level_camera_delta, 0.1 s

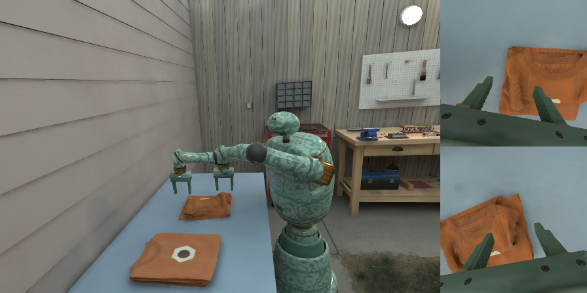R -255 570 1206, -1 100 1, -99 -1 12, 72. L -15 568 1212, -1 100 0, -99 -1 14, 72. Base. Camera 723, -2 25 97, 100 7 0

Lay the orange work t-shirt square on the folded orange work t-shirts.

R499503500500500500500 L500502500500500500500 B500500500
